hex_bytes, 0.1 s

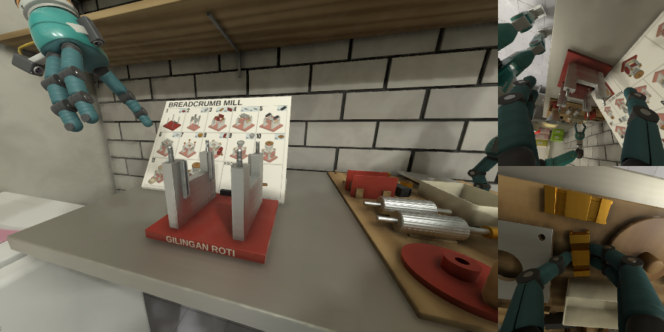R 569 160 352, -4 100 0, -5 0 -100, 25, tips 0 -22 146, 12 20 147, -12 21 147. L -209 -10 281, 43 90 2, -6 1 100, 126, tips 0 75 146, 12 -74 147, -12 -74 147. Base. Head -20 14. Camera 186, 0 24 97, 100 0 0

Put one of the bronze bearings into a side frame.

800800800800800800F1B80084E7E68007C67E98007C47E980080080080080080000A800800800800800800800800800800800800800800
